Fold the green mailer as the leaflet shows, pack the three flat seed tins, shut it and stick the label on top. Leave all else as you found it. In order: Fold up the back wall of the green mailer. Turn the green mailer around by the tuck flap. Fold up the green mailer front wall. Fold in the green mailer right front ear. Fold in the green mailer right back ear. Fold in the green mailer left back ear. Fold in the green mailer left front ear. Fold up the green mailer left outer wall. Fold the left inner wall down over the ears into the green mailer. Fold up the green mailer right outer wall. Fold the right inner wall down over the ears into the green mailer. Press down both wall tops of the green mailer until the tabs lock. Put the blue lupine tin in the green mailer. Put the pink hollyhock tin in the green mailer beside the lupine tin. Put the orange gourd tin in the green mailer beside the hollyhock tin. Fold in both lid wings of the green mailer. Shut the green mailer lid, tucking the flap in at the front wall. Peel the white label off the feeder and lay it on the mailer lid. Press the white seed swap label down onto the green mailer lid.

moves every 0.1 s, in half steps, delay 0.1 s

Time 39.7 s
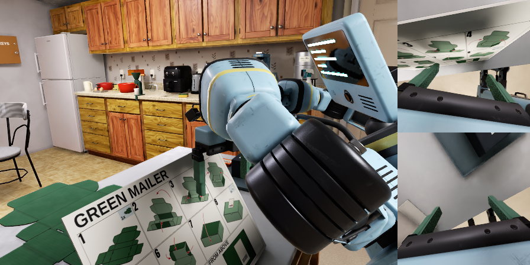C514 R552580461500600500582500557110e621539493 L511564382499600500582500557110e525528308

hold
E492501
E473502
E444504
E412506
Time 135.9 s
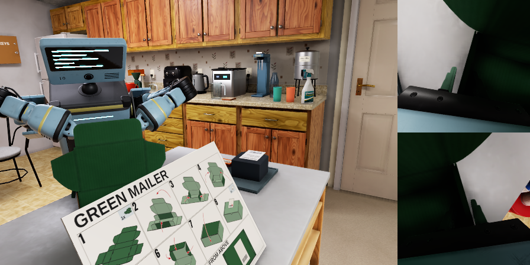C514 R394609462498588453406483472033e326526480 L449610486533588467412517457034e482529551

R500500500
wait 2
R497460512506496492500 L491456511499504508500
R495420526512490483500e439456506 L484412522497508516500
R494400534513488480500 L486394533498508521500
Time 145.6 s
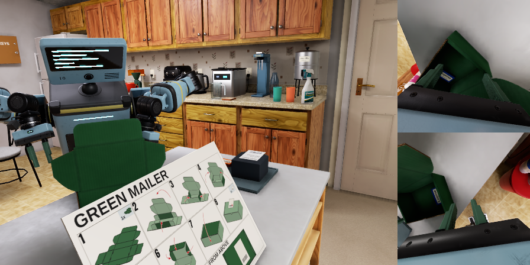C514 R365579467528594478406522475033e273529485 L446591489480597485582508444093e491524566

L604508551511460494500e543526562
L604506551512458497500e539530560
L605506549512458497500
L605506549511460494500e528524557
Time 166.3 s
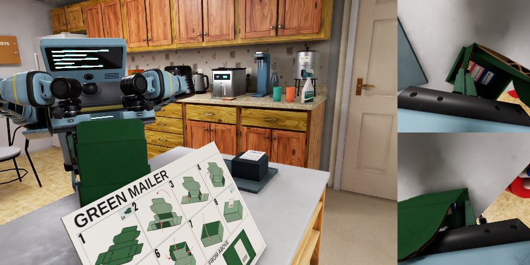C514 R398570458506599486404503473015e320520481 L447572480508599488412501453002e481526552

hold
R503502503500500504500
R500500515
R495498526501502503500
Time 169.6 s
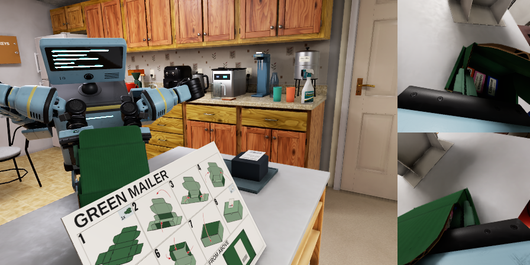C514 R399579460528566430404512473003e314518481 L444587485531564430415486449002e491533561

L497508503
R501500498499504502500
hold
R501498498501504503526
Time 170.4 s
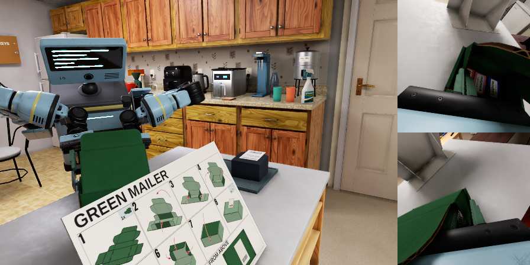C514 R398580460529561426404512473029e314519481 L444589486533559426415485450002e491534560

R489494530499492513500e494502498
R476486555498484519500e485498500
R477472564498484519500e487488505
R477464553502488512500e480496502
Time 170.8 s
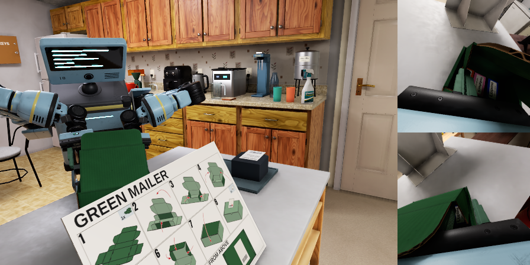C514 R395578468530563428406505466039e311518481 L443589486532559426414485451002e491534560

R466468518521494492500e424514496
R451474483541500474500e371534497
R444476467552502466500
R446476468554504465500
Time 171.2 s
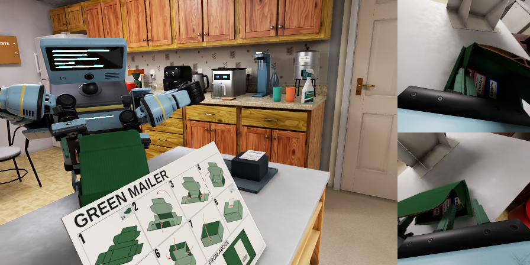C514 R387572470539572443409521465039e288524481 L443589486533559426414486450002e491534560

R462474471555512469500
R478476475554520475500
R496478479553528483500
R508480482552534490520
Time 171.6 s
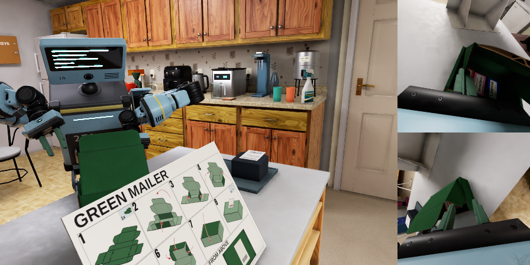C514 R379567465550580466414548485039e275530484 L443589486533559426414486450002e490534560

R514482487553536492500
R514482487551536492500e523494492
R515480485552534490500e523496492
R515478485552534490500 L500500500
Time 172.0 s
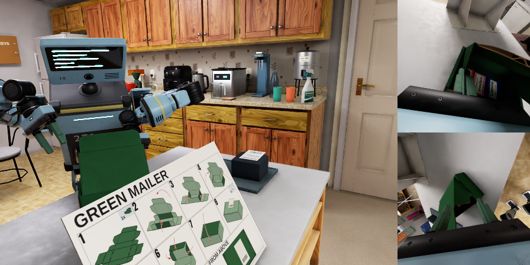C514 R382562461551585489421551533059e281530482 L443589486533559427414486450002e490534559

R515478485551534492500
R517478486551536492500
R521478487551536492500
R528478490551534492500
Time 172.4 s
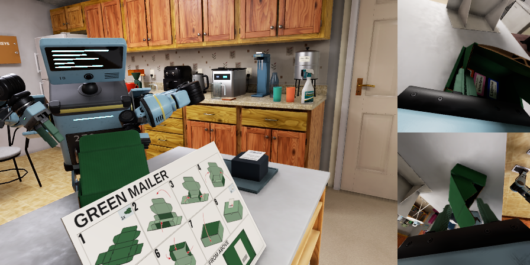C514 R386557458557582509438535570059e286531480 L443589486533559427414486450002e490534559

R553484503549532493500
R577490518545528496500e559494488
R593498531536520498500
R593504537525516498500 L500500500499500502524
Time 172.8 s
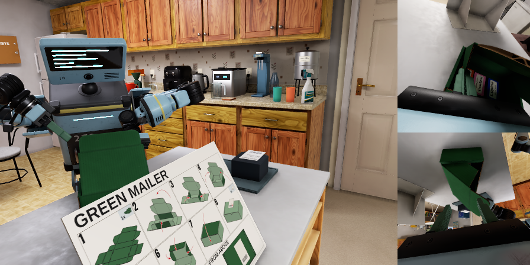C514 R399554460563574524457508590059e298531477 L443589486533559427414486450002e490534559

R576510537513508499500 L500500500
R555512530 L500498500500500500523
R529508519 L501482509504506495500
R509504508 L501466518510512491500
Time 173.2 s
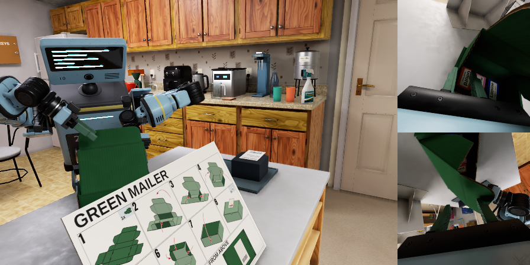C514 R414556467565571527461500592059e307531476 L443589486533560427414487450030e491533561

L501458522514516488500
R500502500 L501458522514516488500
L495460533509512493500
L489462541504506500500e503470529
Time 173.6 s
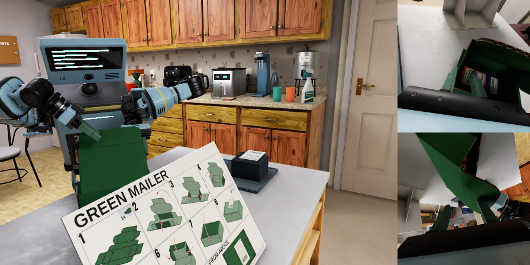C514 R414556467565571527461500592059e307532476 L443580491530564429408498460030e493526567

L497482533509500524500e520492545
L507506520516494550500e539526560
L516518513516492564500e544544569
L516516513517490566500
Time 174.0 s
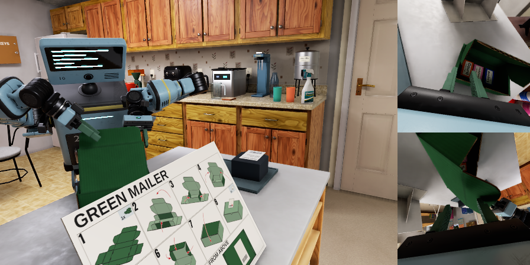C514 R414556467565571527462500592059e307531476 L443578498514575435412480458030e499529579

L514514513517490566500
L512512512517492566470
L512512512516492565500
L512510512517490566500
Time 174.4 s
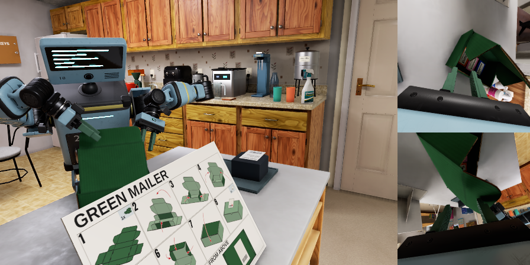C514 R414556467565571527462500592059e307531476 L446581501479581445434447447020e505539593

R500500500 L511510509521488563500
L509512504524486560500
L504516495530482556500e501522503
L500516489536478553500e502512486
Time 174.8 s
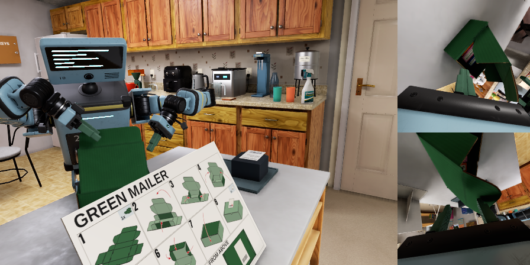C514 R414556467565571527461500592059e307531476 L448583502447572455469434431000e507547597

L497516486540476550500
L497518488540476550500
L497514486540478550500
L497514486540478550500
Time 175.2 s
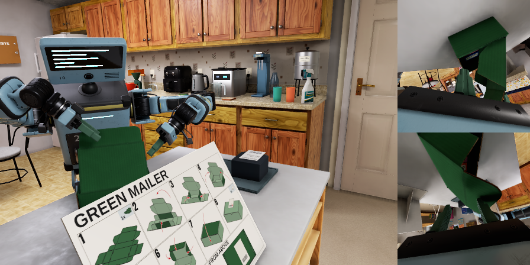C514 R414556467565571527462500592059e307531476 L447586500429560463506453412000e507551593

L498514484540476550500
L496516483539476547500e497520481
L479524478533482540500
L462530473524486530500
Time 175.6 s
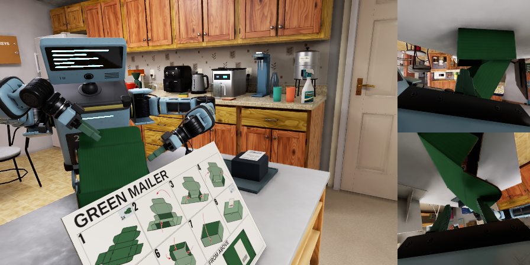C514 R414556467565571527461500592059e307531476 L447589496418545466530484406000e506555590

L451534472514492517500
L453530478504496506500
L471518487
hold
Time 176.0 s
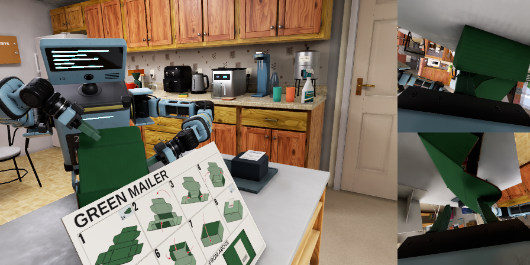C514 R414556467565571527462500592059e307532476 L436596491414537465538500407000e504560582

hold
hold
R494502513501510498500 L500500500500500500511
R491504527500518500500
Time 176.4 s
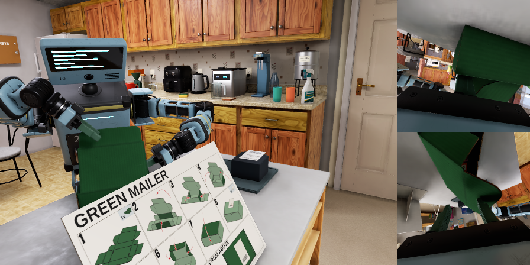C514 R414556468566571525464500593059e305531476 L436596490414537465538500407000e504560582

R492510534498514506500
R496520535497506512500e496472509
R501528529496500514500
R504526521494500513500
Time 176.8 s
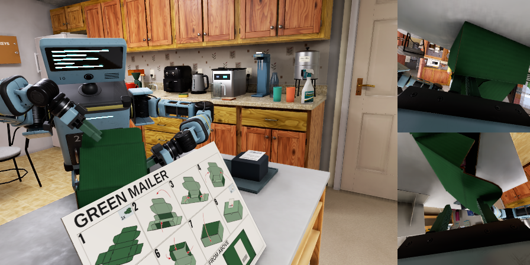C514 R413560475563575520470500595059e303526478 L436596491414537465538500407011e504560582

R504528517494500513500
R503528512496500514500
R507530509496500514500
R508532506494500513500
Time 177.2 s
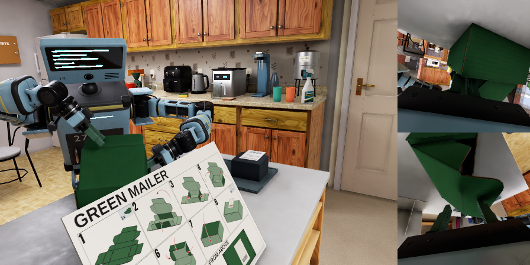C514 R413565478555582517470500595059e307524479 L436596491414537465538500408011e504560582

R511536505494500513500
R513538501494500513500
R514538497494500513500
R514538493494500513500
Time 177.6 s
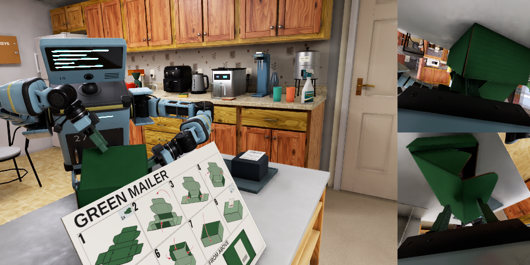C514 R415571479546587515470499595059e313523479 L436596491414537465538500408011e504560582

R516536487489502511500
R516532483482502507500
R515526480473500506500
R515522480470500504500
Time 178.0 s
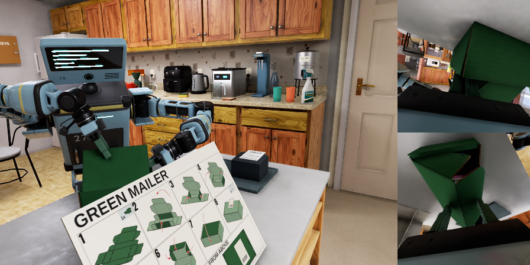C514 R418576476541591504470510595060e319521481 L436596491414537465538500408010e504560582

R513516486480502502500
hold
R502508496498500499500
hold
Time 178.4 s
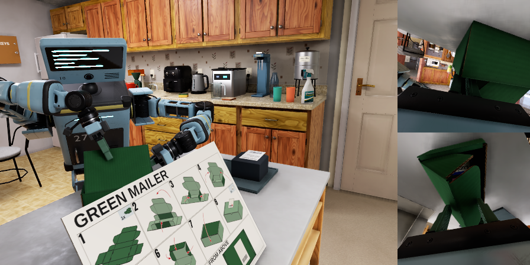C514 R419577474540592495471518594060e321519482 L436596491414537465538500408011e504560582

hold
R502508494
R504510491498500499500
R506510487
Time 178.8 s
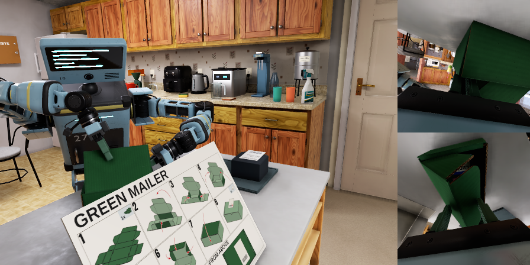C514 R420578474540591494471519594060e321519482 L436596490414537465538500408010e504560582

R506510487499502497500e504498502
Re502498501
hold
hold
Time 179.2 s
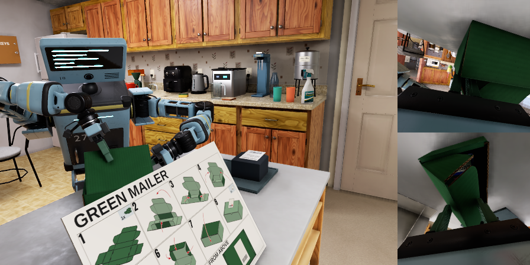C514 R420578472541591493472520594060e322519482 L436596490414537465538500408011e504560582

hold
R501506498500496500495 L502498501500500500495
R503504497500492500500 L504496502500500500495
L520488509
R501508503497498501500 L539480515500500500495
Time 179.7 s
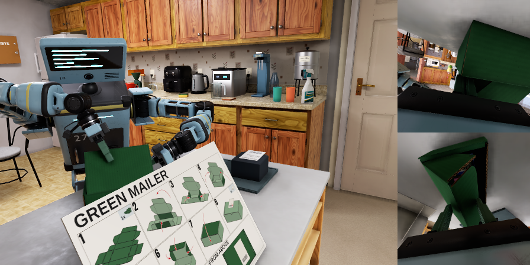C514 R421578472542591494468520593055e322520482 L437595491414537464538500408001e504560583

R498514506492500499500 L550476519
R496518509486498496500 L550476521
R496518509483498493500 L548476520
R497520507483500493500 L548476520e506484527
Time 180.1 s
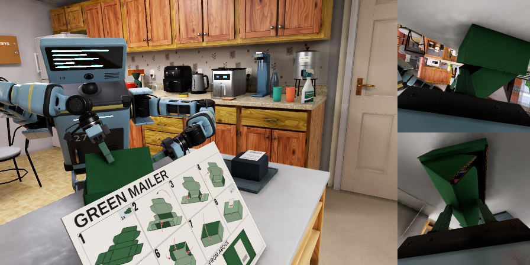C514 R420581473545588486469530590055e320518482 L448590496414537464538500408000e506558590

R497520507483500495500e495494502 L549474519
R497520507483500495500e497506497 L547474518
R497520507481500494500e497506497 L544472519
R497520507481500494500e501514494 L540474517
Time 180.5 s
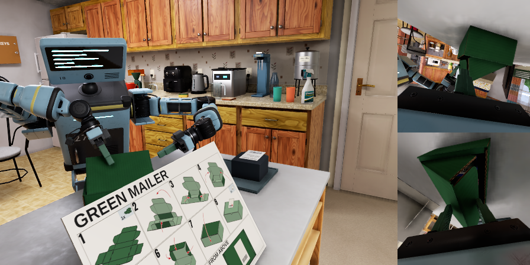C514 R420585475549583474471544585055e320517482 L458584500414537464538500408000e507555596

R499520506483500495500e499518491 L526484511
R499520506486500496505e503516493
R498518510506500507500e508508497
R497514518528502516517 L500500500
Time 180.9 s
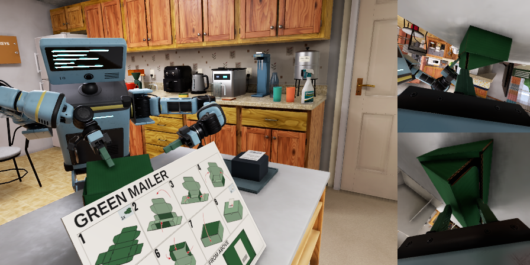C514 R419589477549581468472550582060e320520481 L462582501414537464538500408000e507554597

R494512524542502520500
R493512527549502519500
R494514519548500516500
R495516511542500514500
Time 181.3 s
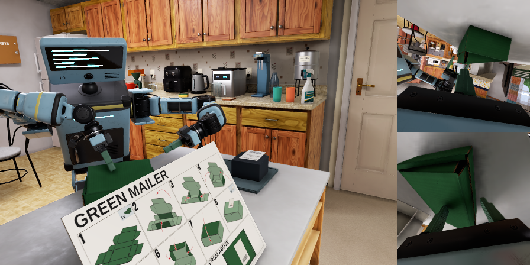C514 R418591481538592492468521593075e322524480 L462582501414537464538500408000e507554597

R497518507530500511500
R498522504519500506500
R499520502
R500514500504500502500
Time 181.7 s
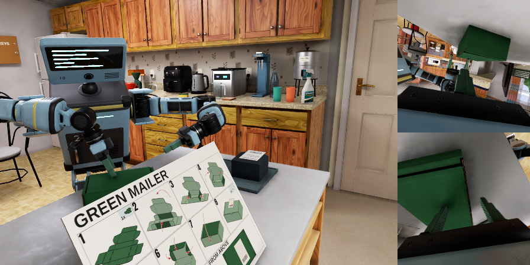C514 R417595483533594511467501595075e323532477 L462582501414537464538500408000e507554597

hold
R500506500
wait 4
L501502498
hold
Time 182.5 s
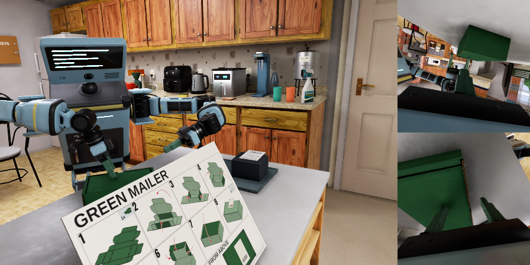C514 R417595483532594511467500595075e324533477 L462582501414537464538500408000e507554597

L501500498
hold
hold
R495474491494488504500 L533484519494498489500
R486446481489474506500 L568468540487494475500
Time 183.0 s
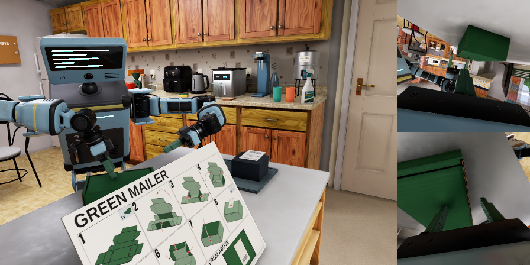C514 R417594482531595510464502593075e324532478 L464581502415539463539497408000e508554599

R481448472483462510500 L587470555483490469500
R476474466477454512467e508480508 L594484560480488465500
R475488461475450513500 L599492560480490465500
R475490461475450513500 L599490558480490465500
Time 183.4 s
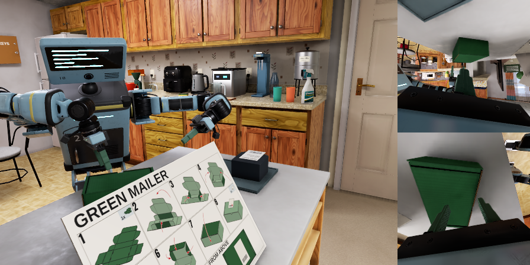C514 R412586475521598503436511576051e324527479 L484576515430552450542473413000e507552617

R475488461475450513500 L599490558481490464500
R475488461475450513500 L600490560481488464530
R475488461475450513500 L602496557479488463500
R475488461475450513500 L606506552478488460500
